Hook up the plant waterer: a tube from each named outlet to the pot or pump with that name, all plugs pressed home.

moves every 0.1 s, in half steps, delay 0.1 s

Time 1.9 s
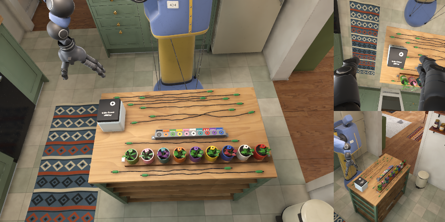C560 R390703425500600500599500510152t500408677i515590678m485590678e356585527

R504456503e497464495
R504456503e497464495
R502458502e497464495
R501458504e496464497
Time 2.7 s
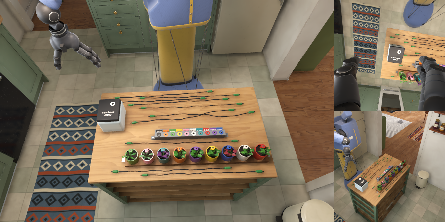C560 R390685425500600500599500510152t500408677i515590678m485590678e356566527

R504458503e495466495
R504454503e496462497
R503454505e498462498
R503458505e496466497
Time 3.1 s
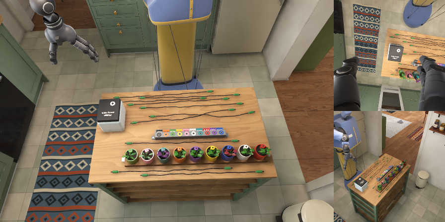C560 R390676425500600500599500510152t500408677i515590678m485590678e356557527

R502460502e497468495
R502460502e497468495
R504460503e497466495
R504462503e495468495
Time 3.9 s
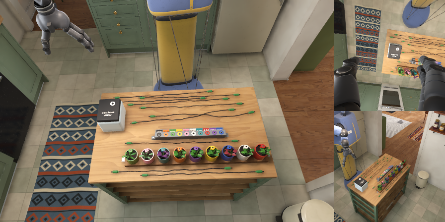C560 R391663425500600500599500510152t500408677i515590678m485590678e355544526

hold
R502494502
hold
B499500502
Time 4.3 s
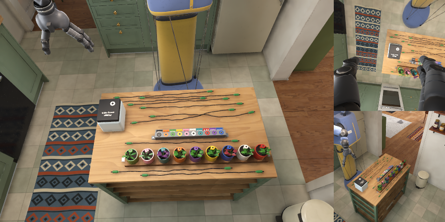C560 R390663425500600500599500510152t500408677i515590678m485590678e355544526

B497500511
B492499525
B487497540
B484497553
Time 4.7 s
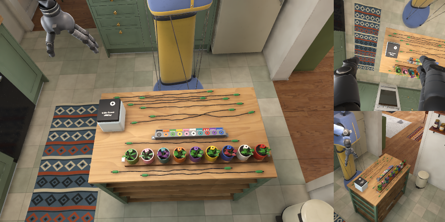C560 R401663419500600500598500518152t500408677i515590678m485590678e359544518

B481497562
B479496567
B479495569
B480496566
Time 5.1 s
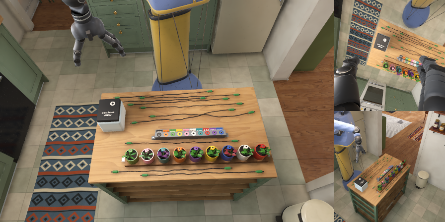C560 R434663410500600500593500537152t500408677i515590678m485590678e372544497

B482497559
B485497550
B489498536
B493499520
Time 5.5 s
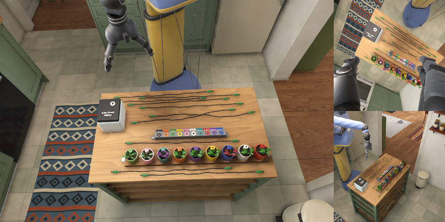C560 R459663406500600500586500550152t500408677i515590678m485590678e385544484

hold
hold
hold
hold
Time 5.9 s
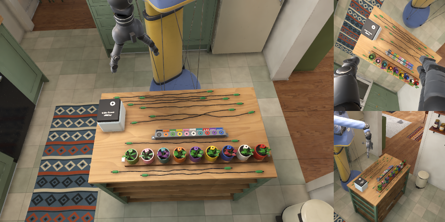C560 R461663406500600500586500551152t500408677i515590678m485590678e386544483

hold
R495504495497492490500t500503500i500497500m500497500
R484512482495482477500t500512500i500489500m500489500
R476522468493474465500i500488500m500488500e404578519
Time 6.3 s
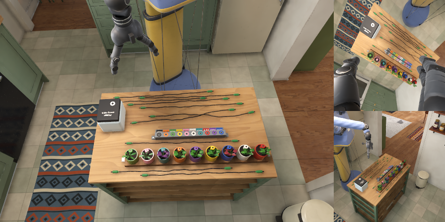C560 R459665403512599498580491559145t500416677i515583679m485583679e378550484

R475528460488468458500t500510499i500489499m500489499
R480534455484468455500t500508499i500490499m500490499
R487538450480468455500t500507500i500489500m500489500
R492542444478470456500t500506500i500488500m500488500
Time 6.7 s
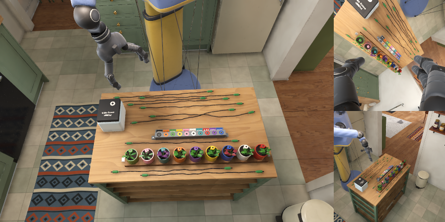C560 R455672393541591495560477576124t500425677i515571678m485571678e356576488

R497550437476472454500t500506500i500487500m500487500
R498556431476476454500t500507500i500488500m500488500e447648492
R503566422475480450500t500508500i500488500m500488500e464644485
R510572415475486446500t500508500i500488500m500488500
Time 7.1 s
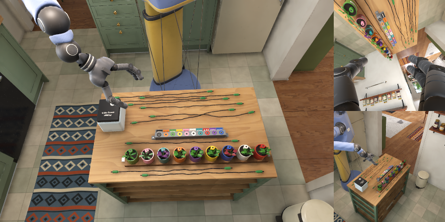C560 R456684377572569492535475590101t500433677i515557678m485557678e344607486

R514570417476488452500t500509500i500488498m500488498
R514562427477490462500t500509500i500488492m500488492
R515556435475492466500t500510500i500488487m500488487
R515554437468490471500t500510500i500488485m500488485
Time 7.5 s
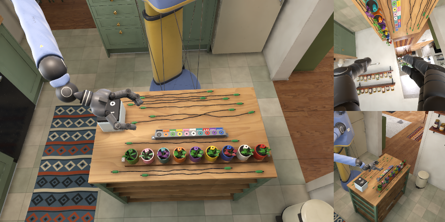C560 R459698359590542491518482597075t500443677i515541671m485541671e345637478

R511558439461488478500t500510498i500496492m500496492
R508556443460488484500t500512490i500496494m500496494
R507548450463490493500t500512486
R508538459465490501500t500512485
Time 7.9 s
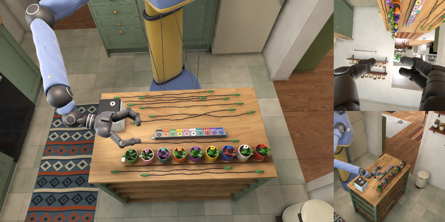C560 R461710346596528490507509599053t500458669i515534661m485534661e354661469

R507532467467490503500t500512494i500496498m500496498
R504528472471490508500t500499501i500499500m500499500
R501526476474492510500t500500497i500501500m500501500
R501522476476492513500t500501498i500498500m500498500
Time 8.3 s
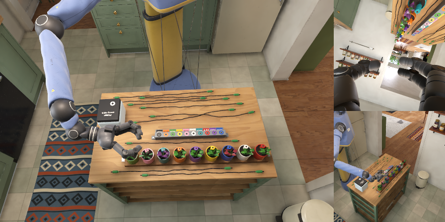C560 R462718338595530492499532595045t500464663i515532660m485532660e363665461

R501524478478492513500t500511495i500491497m500491497
R499520482477490517500t500500498i500501500m500501500
R500518484477488519500t500497499i500503501m500503501
R500516484477488519500
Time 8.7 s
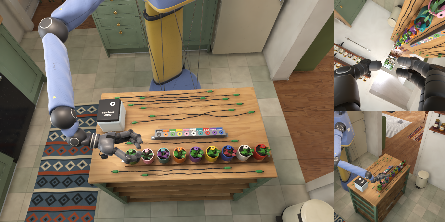C560 R462724333592539493487547587040t500468658i515530659m485530659e370662454

R500518486477488519500
R499516490477486523500
R499516490478484525500
R497514490478484527500
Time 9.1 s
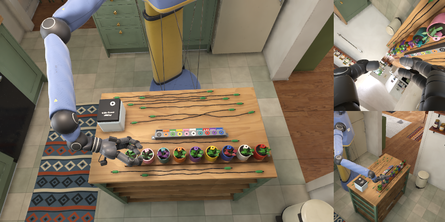C560 R461729329584553495467559574045t500465658i515533660m485533660e376657447

R497514490478482529500
R497516492477476533500
R497516492475472537500
R499516492474468543500
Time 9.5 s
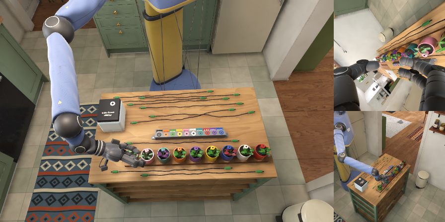C560 R460734326572569497444560557045t500465658i515533660m485533660e385650440

R497520495475462549500
R499520496476456555500
R498522498477454559500
R500526500483456560500
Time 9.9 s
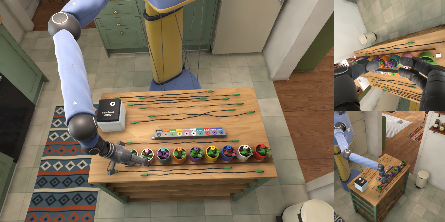C560 R458740324541591500411540524045t500465658i515533660m485533660e399640431

R502538502489458563500
R505558505494466558500e620492452
R505586505496480540500e598522465
R501608504499492522500e578552477
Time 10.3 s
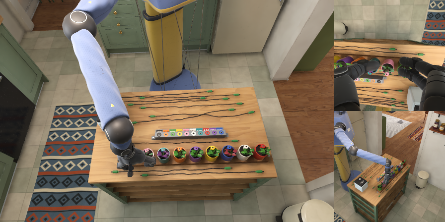C560 R457753324504600500400504499045t500465658i515533660m485533660e418637424

R499620506e562570487
R501612506
R503598507
R503580508
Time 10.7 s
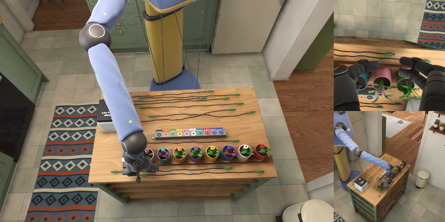C560 R457778323500600501400500498045t500465658i515533660m485533660e427650421

R503554507
R501530506
R501510506498500500500
hold
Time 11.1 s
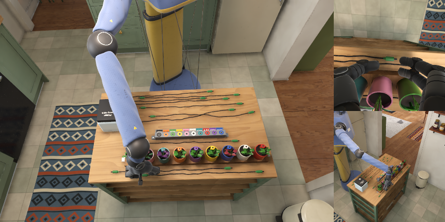C560 R457786324500600501400500498045t500465658i515533660m485533660e429655422

hold
hold
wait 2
R503494508
R503492508
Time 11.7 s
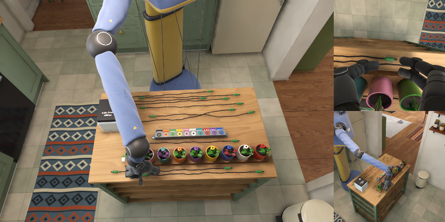C560 R457786324500600500400500498045t500465658i515533660m485533660e429655422

hold
hold
hold
R509510505t500505500i500493500m500493500
R517524506t500510500i500489500m500489500
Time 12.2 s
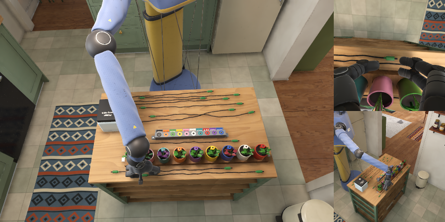C560 R458786324500600500400500498045t500465658i515533660m485533660e429656422

R521530507t500507500i500495500m500495500
R519528507498500502500t500504500i500495500m500495500
R511514506t500502500i500497500m500497500
hold
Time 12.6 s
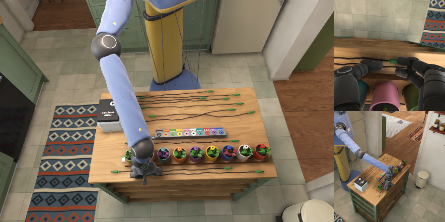C560 R462793325500600500400500498029t500473659i515525660m485525660e433660421

Rt500503500
Rt500501499i500498499m500498499
R501498504t500502500i500499500m500499500
R501502504t500502499i500497499m500497499
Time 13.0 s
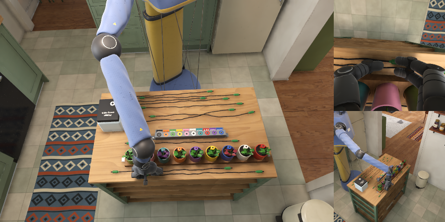C560 R462793325500600500400500498024t500475658i515522660m485522660e433660421

R501506504t500501500i500501500m500501500
R499506504
R499506506t500500501
R501506506
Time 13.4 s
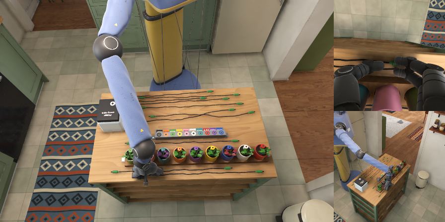C560 R462795324500600500400500498023t500477658i515522660m485522660e434661421

R501508504
R501508504
R501494504
Ri500500501m500500501
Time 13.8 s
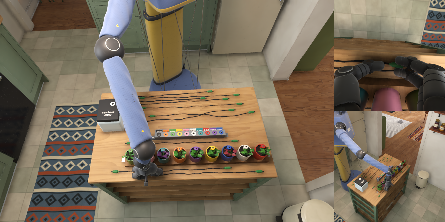C560 R462797325500600499400500498022t500477658i515522659m485522659e435662421

hold
hold
hold
hold
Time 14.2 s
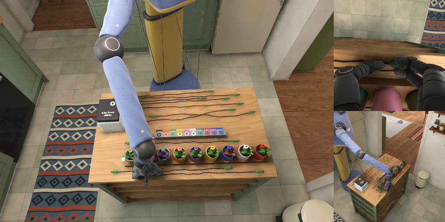C560 R462796324500600500400500498023t500477659i515522660m485522660e435662421

Rt500499500
R497496506
R473498504
R443500504502500498500
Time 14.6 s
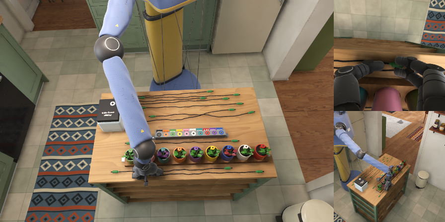C560 R461796325500600500400500498023t500476659i515522660m485522660e433662422

R427500504
R425498503500500500500
R425498503t500501500
R427498502
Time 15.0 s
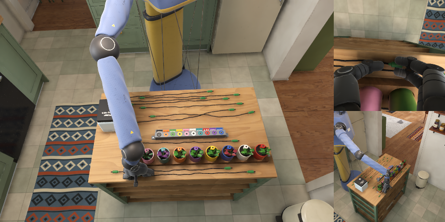C560 R446797324500600500400500498023t500476658i515522660m485522660e427662423

R427498502
R427498504
R427498504
R427498504m500501500
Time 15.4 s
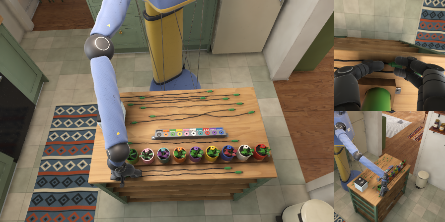C560 R430797323501600500400501498023t500476658i515522660m485522660e423663425

R427498504
R426498506t500501501
R426498506
R430496506t500502501
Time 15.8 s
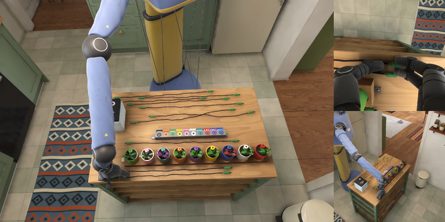C560 R415797323501600501400501498023t500476659i515522660m485522660e421665426

R455490506i500501500e523522497
R483482508t500501500e515504496
R499458508
R501436508t500499499
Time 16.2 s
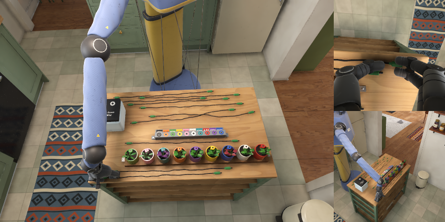C560 R407795322500600501400500498022t500478659i515523660m485522660e417661426

R499450510
Ri500499500
hold
hold
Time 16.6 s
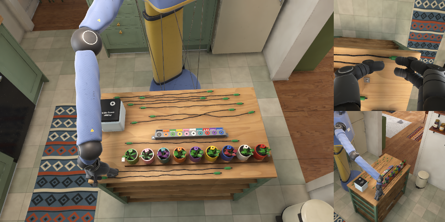C560 R407787323500600500400500498023t500477658i515522660m485522660e414656426

hold
R499494508
R499492510
R497492510
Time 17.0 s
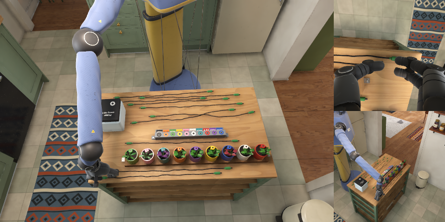C560 R407787323500600500400500498023t500477658i515522660m485522660e414656426

hold
R501496508
hold
hold
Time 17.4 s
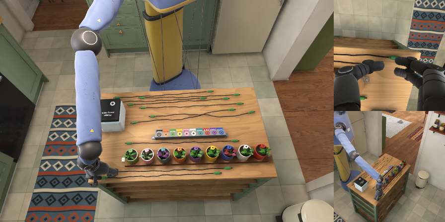C560 R406787323500600500400500498023t500477658i515522660m485522660e413655427

R501474506t500495500i500505500m500505500
R501448506t500489501i500511500m500511500
R499422506m500510500
R499406508498502500500t500493500
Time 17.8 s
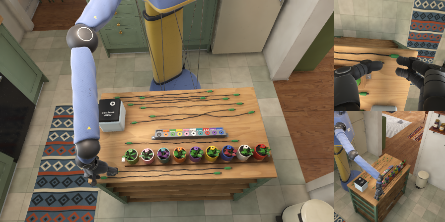C560 R406777323500600500400500498039t500468659i515530660m485531660e408648428

R501390506
R501386508498504498500
R508384513497504495500
R515390524497504493500
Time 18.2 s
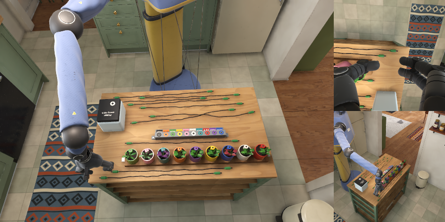C560 R407751324502600496400502501045t500465659i515533660m485533660e396634433

R531416549497502492500
R546454575499500492500
R550498588503498494500
R552536590505494497500
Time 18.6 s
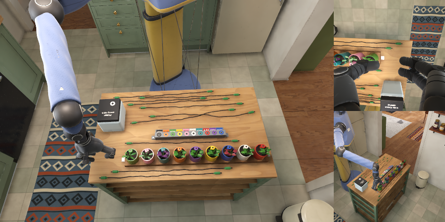C560 R415743337506600495400506501045t500465659i515533660m485533660e379629444

R550560588507492497500
R545568585508492499500
R541574583508494501500
R537574580506494503500e500518500
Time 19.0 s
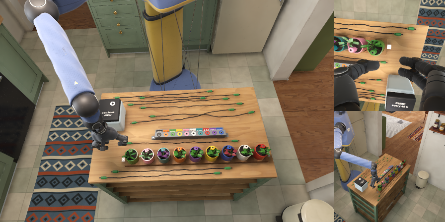C560 R426760358505600500400505495045t500465659i515533660m485533660e373634448

R531580577505494505500
R527582566503494505500
R519582551501496504500
R511572534497498504500
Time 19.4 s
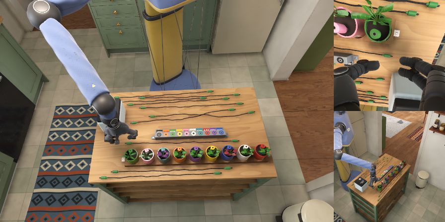C560 R431776369501600502400502492045t500465659i515533660m485533660e374639447

R507554519
R503534508498500502500
R502514502
R502502502498500500500
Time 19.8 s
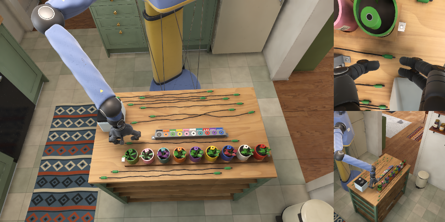C560 R431786371500600501400500491045t500465659i515533660m485533660e376642445

hold
R499496504
hold
hold
R502496500
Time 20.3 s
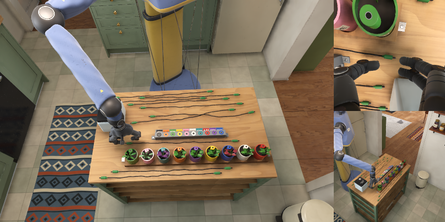C560 R431786371500600500400500491045t500465659i515533660m485533660e376642446

R502498498
hold
R502496502
hold
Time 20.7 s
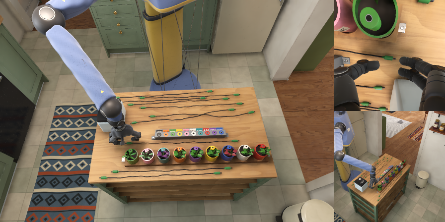C560 R432786371500600500400500491045t500465659i515533660m485533660e376642445

hold
R511512506t500503500i500495500m500495500
R523528505t500510500i500489500m500489500e529510480
R527534506500498500500i500494500
R525530506t500505500i500495500m500495500
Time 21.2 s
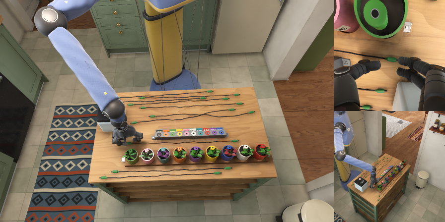C560 R436791371500600501400500491030t500473659i515525660m485525660e381643442

R513516506t500502500i500497500m500497500
R503500505
Rt500502500
Rt500500499i500498499m500498499
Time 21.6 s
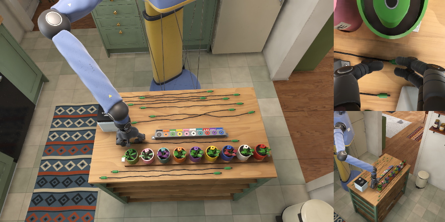C560 R437794371500600501400500491025t500475659i515523660m485522660e382644442

R502498502t500502500i500499500m500499500
R502502502t500503499i500497499m500497499
R502506502t500501500i500500501m500501500
R500508502i500501500m500501500
